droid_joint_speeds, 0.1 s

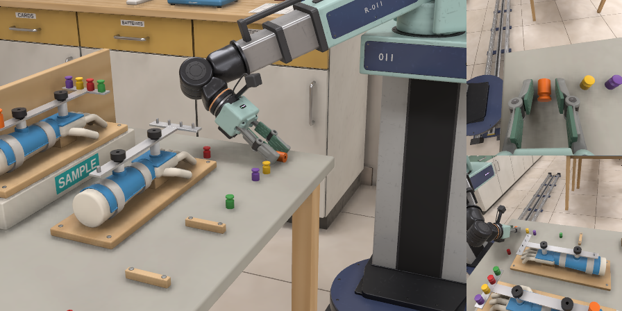R joints 45 72 62 62 44 -108 53, 467 -204 5, 10 83 -56, 99 -13 0, 32. Torso joints 615. Camera 1678 291 516, -84 -41 -37, -43 90 -2

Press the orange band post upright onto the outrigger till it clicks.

[0.00, 0.00, 0.000, 0.000, 0.00, 0.00, 0.00, 0.66, 0.000]
